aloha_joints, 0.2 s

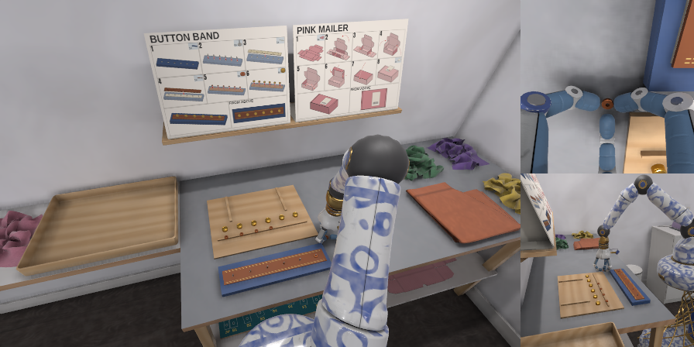R joints 32 46 3 102 -4 33 -86, 465 -237 2, -1 0 -100, 51 86 0, 19, tips 0 -18 132, 14 9 132, -16 9 133. Torso joints 497. Base. Head -15 41. Camera 22 129 769, 73 -19 -66, -26 -97 0
[0.566, 0.796, 0.049, 1.778, -0.071, 0.576, -1.507, 0.13, 0.000, -0.018, 0.132, 0.014, 0.009, 0.132, -0.016, 0.009, 0.133, 0.497, 0.000, 0.000, 0.000, -0.258, 0.722]

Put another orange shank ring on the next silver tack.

[0.566, 0.795, 0.049, 1.786, -0.072, 0.568, -1.509, 0.07, 0.000, -0.013, 0.132, 0.011, 0.006, 0.133, -0.012, 0.007, 0.133, 0.497, 0.000, 0.000, 0.000, -0.258, 0.722]
